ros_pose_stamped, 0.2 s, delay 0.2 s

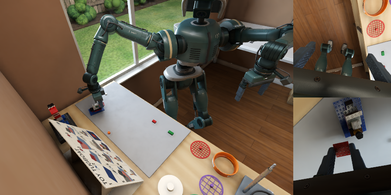R 77 -645 91, -6 5 -100, -99 -11 6, 31. L 475 21 310, 0 0 -100, 0 -100 0, 110. Base. Camera 851 -540 797, -71 18 -68, 28 96 -4
right_pose: {position: {x: 0.0774, y: -0.6448, z: 0.0909}, orientation: {x: 0.743, y: -0.669, z: -0.042, w: 0.001}}
right_gripper: {position: 0.0310}
left_pose: {position: {x: 0.4751, y: 0.0208, z: 0.3103}, orientation: {x: 1.000, y: 0.000, z: 0.000, w: 0.000}}
left_gripper: {position: 0.1100}
base: {forward: 0.0000, left: 0.0000, turn_left: 0.000}

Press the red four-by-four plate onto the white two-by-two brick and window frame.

right_pose: {position: {x: 0.0451, y: -0.6949, z: 0.0816}, orientation: {x: 0.778, y: -0.626, z: -0.050, w: 0.007}}
right_gripper: {position: 0.0014}
left_pose: {position: {x: 0.4751, y: 0.0207, z: 0.3104}, orientation: {x: 1.000, y: 0.000, z: 0.000, w: 0.000}}
base: {forward: 0.0000, left: -0.0001, turn_left: 0.000}
